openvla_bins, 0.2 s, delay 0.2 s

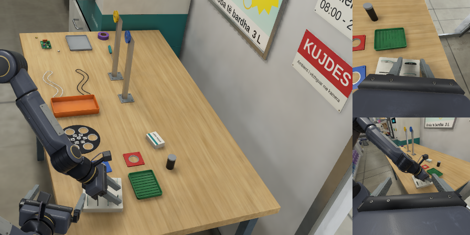R -298 196 1076, 6 -37 93, 98 19 1, 110. L -191 245 1355, 57 57 59, 15 64 -76, 47. Camera 1109, 18 -77 -61

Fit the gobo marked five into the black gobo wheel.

128 128 128 128 128 128 255 128 131 131 128 128 128 110
